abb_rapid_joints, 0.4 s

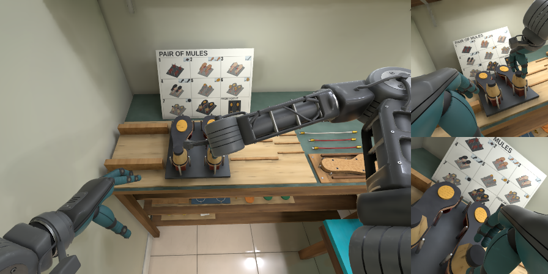R joints 113 73 -118 134 54 -94 109, 445 -343 1020, 2 -2 -100, 66 -75 3, 42, tips 15 18 124, 24 75 125, 7 75 126, -10 40 66. L joints 36 7 -28 120 50 -93 20, 437 -51 1107, -14 -39 -91, -70 69 -18, 96, tips 15 12 123, 21 -106 124, 4 -106 125, -13 -107 122. Torso joints 360. Head -46 50. Camera 213 -56 1520, 44 -46 -77, -72 -69 0
T_ROB_R: MoveAbsJ [112.8,73.4,-118.2,133.9,53.6,-93.7,109.1], vmax, fine, tool0;
T_ROB_R: g_MoveTo 42.3;
T_ROB_R: Set_thumb [14.9,18.0,124.2];
T_ROB_R: Set_index [23.7,75.5,125.5];
T_ROB_R: Set_middle [6.5,75.1,125.5];
T_ROB_R: Set_ring [-10.0,40.1,65.9];
T_ROB_L: MoveAbsJ [36.1,7.0,-28.1,120.2,50.0,-93.2,19.6], vmax, fine, tool0;
T_ROB_L: g_MoveTo 96.0;
T_ROB_L: Set_thumb [15.0,12.0,123.1];
T_ROB_L: Set_index [21.1,-105.7,124.2];
T_ROB_L: Set_middle [4.0,-106.2,125.3];
T_ROB_L: Set_ring [-12.5,-106.9,121.5];
Set_torso [360.2];
Set_head [-46.4,50.3];

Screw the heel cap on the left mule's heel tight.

T_ROB_R: MoveAbsJ [112.2,92.8,-115.9,135.6,56.9,-61.8,52.4], vmax, fine, tool0;
T_ROB_R: g_MoveTo 42.2;
T_ROB_R: Set_index [23.4,75.8,125.4];
T_ROB_R: Set_middle [6.5,75.1,125.6];
T_ROB_R: Set_ring [-10.0,40.1,66.0];
T_ROB_L: MoveAbsJ [36.2,7.0,-28.1,120.1,50.0,-93.2,19.6], vmax, fine, tool0;
Set_head [-46.3,50.3];
